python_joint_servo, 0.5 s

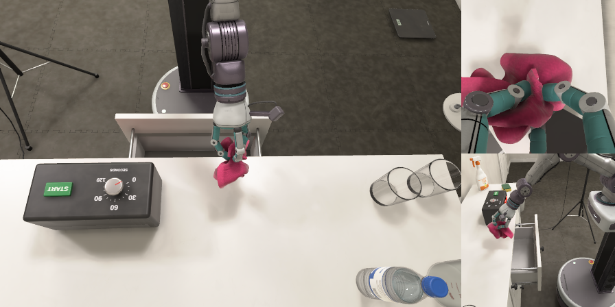R joints -9 53 86 3 54, 624 91 366, 61 10 -79, 58 -73 36, 10, tips 0 -13 122, 8 4 119, -11 7 121. Torso joints 668. Camera 851 36 908, -39 8 -92, 4 100 7
arm.servo_j([-0.158, 0.929, 1.495, 0.052, 0.942])
arm.gripper.move(0.010)
arm.move_thumb(0.000, -0.013, 0.122)
arm.move_index(0.008, 0.004, 0.119)
arm.move_middle(-0.011, 0.007, 0.121)
torso.move(0.668)

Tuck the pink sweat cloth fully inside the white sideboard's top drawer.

arm.servo_j([-0.062, 0.774, 1.947, -0.102, 0.697])
arm.gripper.move(0.016)
arm.move_thumb(0.000, 0.010, 0.107)
arm.move_index(-0.013, -0.008, 0.101)
arm.move_middle(0.014, -0.009, 0.099)
